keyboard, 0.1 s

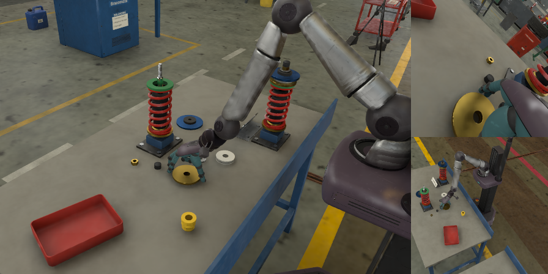R -9 745 912, 0 100 0, -92 0 38, 96, tips 15 -13 123, 24 106 124, 6 106 125, -10 40 66, -22 39 59. Base. Camera 1502, 4 55 84, 100 -7 0

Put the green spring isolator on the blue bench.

> r13 s1
